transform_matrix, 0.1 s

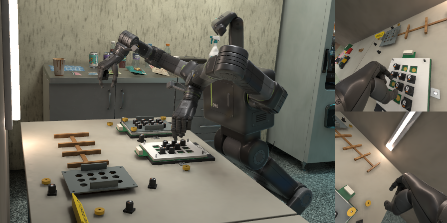R 451 -375 185, 0 1 -100, 100 0 0, 18, tips 15 24 124, 16 70 125, 6 44 74, -10 40 66, -22 39 60. L 357 71 74, 0 0 -100, -84 -54 0, 18, tips 15 -24 124, 15 -70 125, 7 -43 74, -10 -40 66, -21 -40 59. Base. Camera 1228 1364 568, -52 -82 -25, -85 52 6
right matrix: -0.002 1.000 -0.003 0.451 1.000 0.002 0.007 -0.375 0.007 -0.003 -1.000 0.185; gripper: 0.018; thumb: 0.015 0.024 0.124; index: 0.016 0.070 0.125; middle: 0.006 0.044 0.074; ring: -0.010 0.040 0.066; little: -0.022 0.039 0.060
left matrix: 0.544 -0.839 -0.002 0.357 -0.839 -0.544 0.000 0.071 -0.002 0.002 -1.000 0.074; gripper: 0.018; thumb: 0.015 -0.024 0.124; index: 0.015 -0.070 0.125; middle: 0.007 -0.043 0.074; ring: -0.010 -0.040 0.066; little: -0.021 -0.040 0.059
base: 0.000 0.000 0.000

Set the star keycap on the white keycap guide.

right matrix: -0.004 1.000 -0.001 0.450 1.000 0.004 0.003 -0.370 0.003 -0.001 -1.000 0.187; index: 0.015 0.070 0.125; ring: -0.010 0.041 0.066; little: -0.021 0.039 0.060
left matrix: 0.544 -0.839 -0.001 0.355 -0.839 -0.544 -0.003 0.075 0.002 0.003 -1.000 0.074; ring: -0.010 -0.040 0.065
base: -0.006 0.036 -0.069
